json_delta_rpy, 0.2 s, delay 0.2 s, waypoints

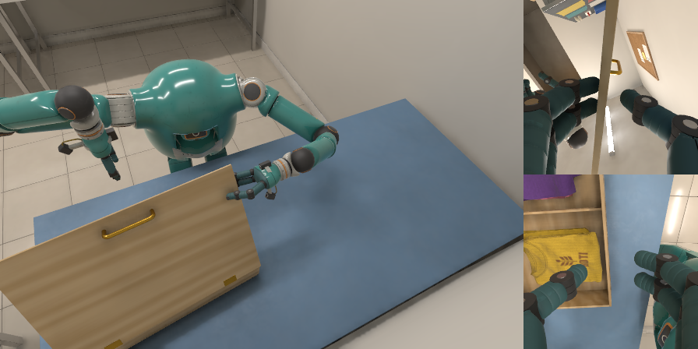R 355 -250 339, -1 0 -100, -98 -21 1, 44, tips 0 -31 146, 12 30 147, -12 30 147. L 528 35 350, 21 -98 1, 87 19 46, 18, tips 0 18 145, 12 -17 147, -12 -18 147. Base. Camera 938 -46 1030, -53 22 -82, 31 95 5

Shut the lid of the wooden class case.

{"right": {"position": {"x": 0.4, "y": 0.2, "z": 0.2}, "thumb": {"thumb_x": 0.0, "thumb_y": 0.1, "thumb_z": -0.7}, "index": {"index_x": 0.0, "index_y": 0.5, "index_z": -0.1}, "middle": {"middle_x": 0.0, "middle_y": -0.3, "middle_z": -0.4}}, "left": {"position": {"x": -11.7, "y": -2.6, "z": -7.2}, "grip": 0.12, "thumb": {"thumb_x": 0.0, "thumb_y": 0.1, "thumb_z": 0.0}, "index": {"index_x": 0.0, "index_y": 0.6, "index_z": 0.1}, "middle": {"middle_x": 0.0, "middle_y": 4.0, "middle_z": -2.0}}, "base": {"forward": 0.0, "left": 0.4, "turn_left": 0.0}}
